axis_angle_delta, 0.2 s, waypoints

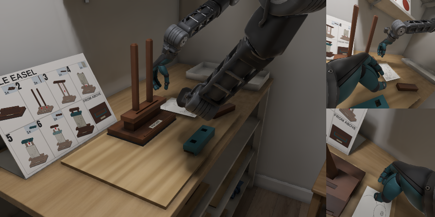R 331 -77 115, -21 2 -98, 97 -8 -21, 34, tips 15 22 124, 21 71 125, 4 72 125, -13 71 122. L 94 75 150, -8 -81 -58, -97 19 -13, 20, tips 15 -29 124, 21 -64 125, 4 -65 126, -12 -64 122. Base. Camera -228 899 531, 44 -79 -42, -87 -49 1

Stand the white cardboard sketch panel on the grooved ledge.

right position: 2.5 -2.9 -0.4; rotation: -0.41 0.91 -0.09 13.0; gripper: 1.7; thumb: 0.1 0.9 -0.2; index: 0.0 -0.5 -0.1; middle: 0.0 -0.4 -0.1; ring: 0.0 -0.1 0.0
left position: 1.3 -4.2 -0.7; rotation: 0.98 -0.15 -0.11 13.4; gripper: 2.1; thumb: 0.0 0.0 0.0; index: 0.0 0.0 0.0; middle: 0.0 0.1 0.0; ring: 0.0 0.0 0.0
base: 0.0 0.0 0.0
